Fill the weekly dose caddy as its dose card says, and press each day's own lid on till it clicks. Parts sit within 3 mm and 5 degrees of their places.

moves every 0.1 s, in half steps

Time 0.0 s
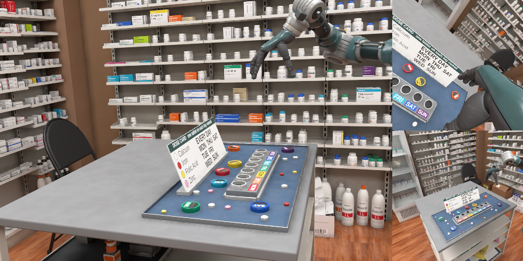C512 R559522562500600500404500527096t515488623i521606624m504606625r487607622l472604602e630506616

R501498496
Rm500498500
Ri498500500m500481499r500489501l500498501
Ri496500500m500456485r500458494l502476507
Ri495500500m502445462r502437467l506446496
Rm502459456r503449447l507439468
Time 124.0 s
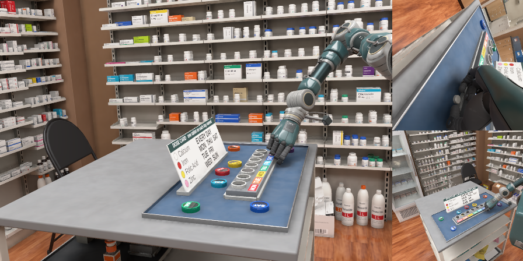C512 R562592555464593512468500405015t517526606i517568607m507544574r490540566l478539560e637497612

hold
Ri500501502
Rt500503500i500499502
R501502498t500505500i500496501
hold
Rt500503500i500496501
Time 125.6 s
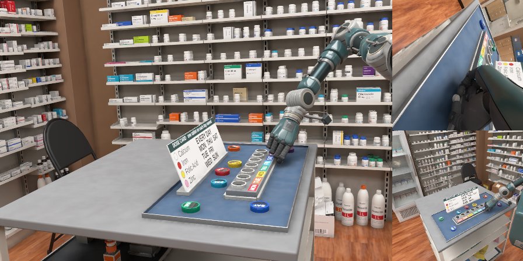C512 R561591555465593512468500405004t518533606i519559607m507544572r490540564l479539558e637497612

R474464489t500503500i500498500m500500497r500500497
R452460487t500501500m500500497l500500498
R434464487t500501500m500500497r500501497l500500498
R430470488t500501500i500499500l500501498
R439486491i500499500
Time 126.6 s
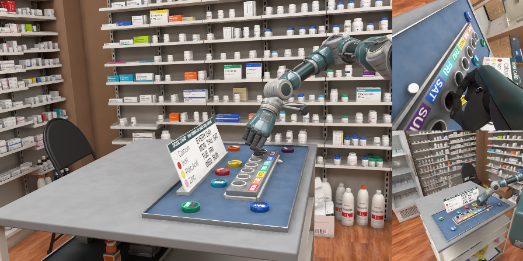C512 R543582553465593512468500405000t518539607i520553608m506544574r491540566l479539560e628506613

R503500499t500500499i500499499
Rt500503498i500497498m500500499r499500499l500500499
Rm500500497r499500497l501500497
Rt501504498i501496498r500500498l501500498
R517492495t500501499i500499499
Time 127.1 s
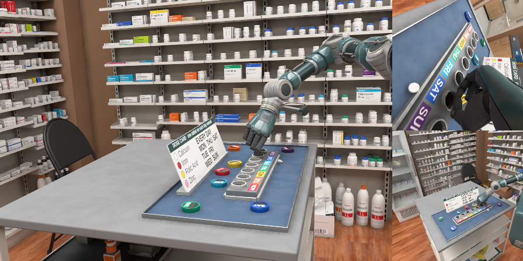C512 R543583553465593512468500405000t517540606i520551607m506544572r490540564l479539558e628506613

R537484492t500494501i499507500m500500501r500500501l500500501
R563492490t500488500i498515500m500500502r500500502
R584508489t500488501i498515501l500500502
R582522491t500490501
R560530493t500495500i499504500m500500501
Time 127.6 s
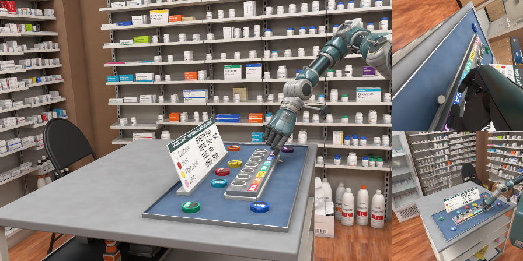C512 R560584552464593512468500405014t517527607i517567608m506544574r490540566l479539560e637496612

R529526495
R510514495
hold
hold
R499508497
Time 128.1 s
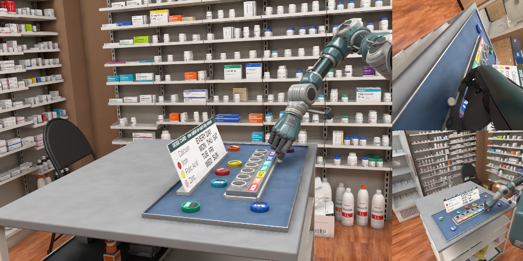C512 R562586552465593512468500405016t517526606i517568608m506544574r490540566l479539560e638495612

R496516499
R494522500
R494522500
R494520500
R496516499
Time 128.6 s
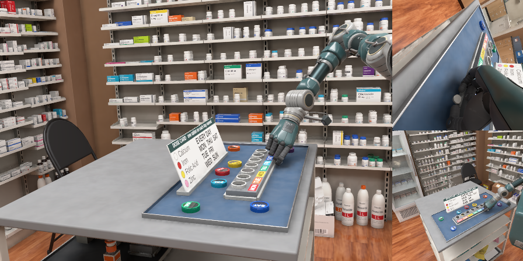C512 R560592552465593512468500405015t517526606i517568607m506544574r490540566l479539560e635498612

hold
R501506498
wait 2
R501504498t500503501i500499502
Rt500505500i500496501
hold
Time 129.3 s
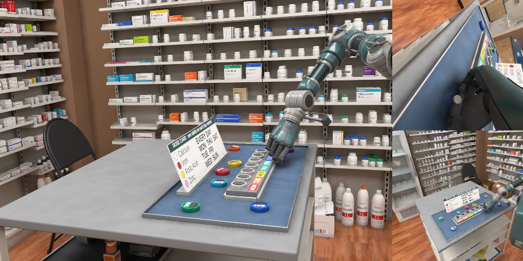C512 R560592552464593512468500405012t518528607i517566607m506544574r490540566l479539560e634499613

Ri501496501
R502504501t500503500i501496501
Ri500496501
Ri500495500
Rt499502500i500495500
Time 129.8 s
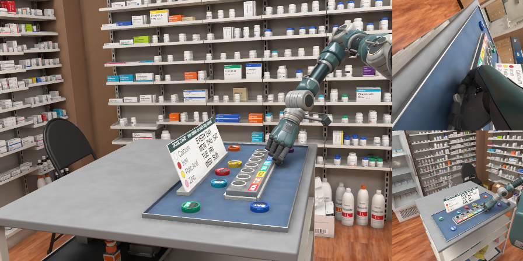C512 R560592552464593512468500405007t518531606i518564608m506544574r490540566l479539560e634499612

Rt500503500i501495500
hold
Rt500503500i501495501
Rt500499500i500499500
Rt500500499i500498499m500500499r500500499l500500499
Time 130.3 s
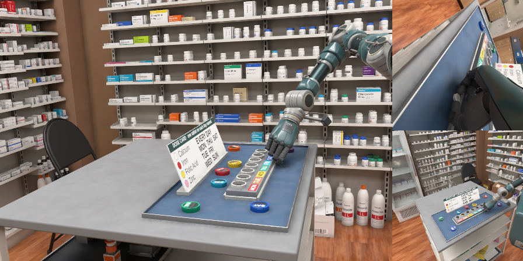C512 R560591552464593512468500405005t518533607i518561608m506544574r490540566l479539560e634499612

Rt500502498i500497498m500500497r500500497l500500497
Rl501500497
Ri501496499m500500497r500500497
Rm500500497r500500497l501501497
R502502501m500500497
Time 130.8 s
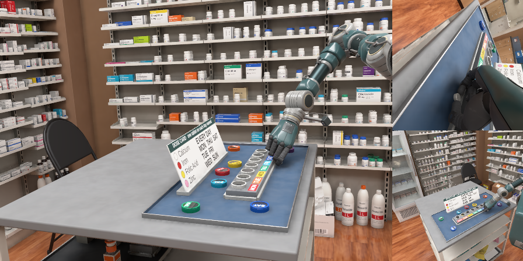C512 R560592552464593512468500405004t518534606i518561607m506544569r490540561l479539555e634499613

R501490498m500500497r500500497l500500498
R499476497m500500497r500501498l500501498
R482458496t500503499m500500497
R465450498i500497499r499501498
R445456500i500498500m500501498r499501499l500501499
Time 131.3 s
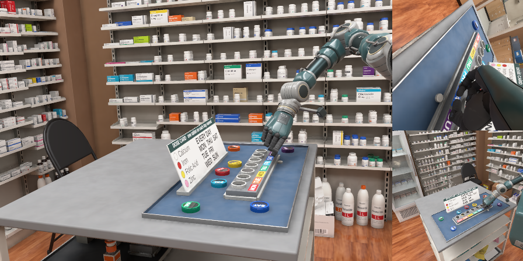C512 R555583553465593512468500405000t518536605i519557606m506544565r490541558l479541553e635497612

R434472502t499499502i499500502m500500509r500499507l500499507
R440494502t500502502i500497502r500499508l500498507
R457508502t500503501
R478510501t500504500i501495500
Rt500504500i501496500
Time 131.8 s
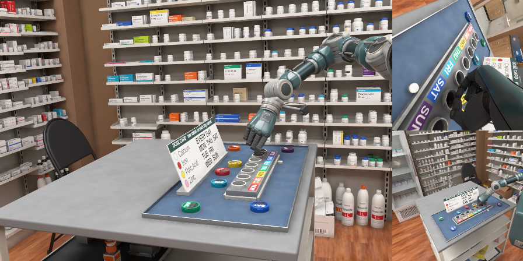C512 R543583554465593512468500405000t518539606i519553608m506544574r490540566l478539560e628505613

Rt500504500
Rt500501500i500499500
R508494496t500499500i500501500
R519486494t500494501i499507500
R537486492t500488500i498513499
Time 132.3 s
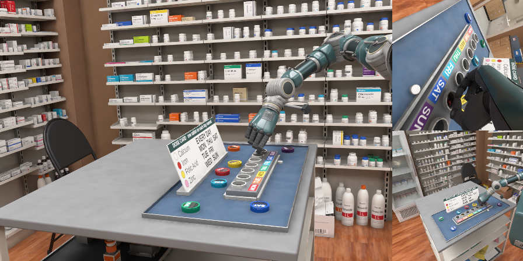C512 R546581553465593512468500405000t518537607i519557609m506544574r490540566l478539560e630504613

R556494490t499487499i498513499
R569506490
R573514492
R560522493t500499500
R540528495
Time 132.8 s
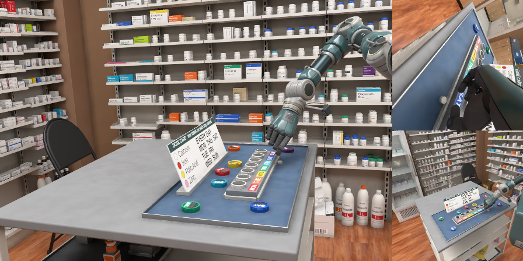C512 R561584552464593512468500405015t517526606i517568608m506544574r490540566l478539560e638494611

R520524497
R508514496
hold
hold
hold
R499506496
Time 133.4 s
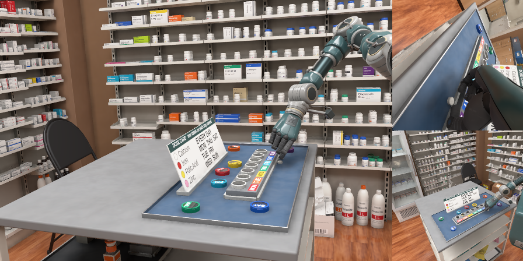C512 R563587552465593512468500405015t517526606i517568608m506544574r490540566l478539560e638493611

R497516497
R496522499
R494522498
R494518498
R496516499
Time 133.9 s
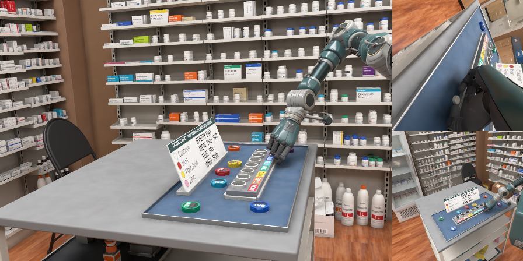C512 R561591553465593512468500405015t517526606i517568608m506544574r490540566l478539560e635497612

R499510497
R501506498i500501501
hold
hold
Rt501502500i500499501
R503502499t500505500i500497501
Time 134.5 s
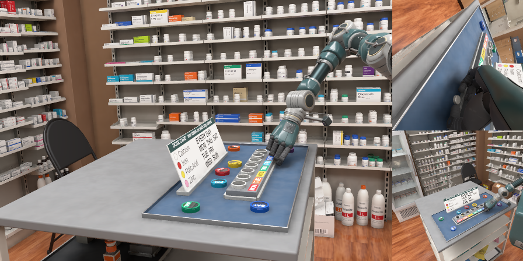C512 R561592553464593512468500405014t517526606i518567606m506544574r490540566l478539560e634498612

hold
Ri500496501
Rt500502500i500496501
Ri500496501
Rt500502500i500495500
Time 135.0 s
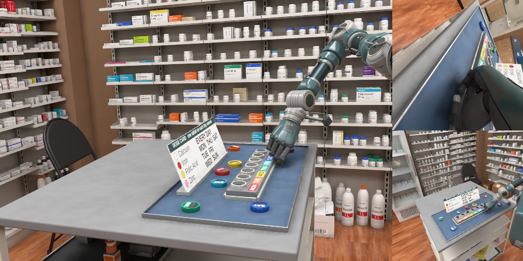C512 R561592552464593512468500405008t517532606i518565608m506544574r490540566l478539560e634497612

R502504501i501495500
Rt501502500i501495500
Rt500502500i500495500
Rt500498500i500499500
Rt500501499i500498499m500500499r500500499l501500499
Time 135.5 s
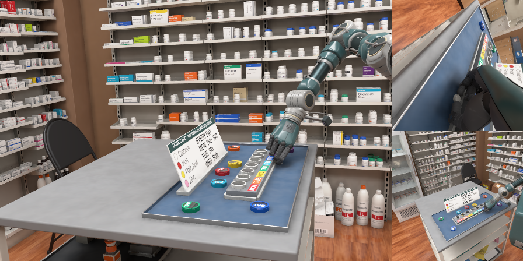C512 R561592552464593512468500405004t517533607i518561608m506544574r490540566l478539560e634497612

Rt501502498i501497498m500500497r500500497l501500497
hold
Ri501496499m500500497r500500497l501500497
Rm500500497r500500497l501500497
Rt500502500m500500497
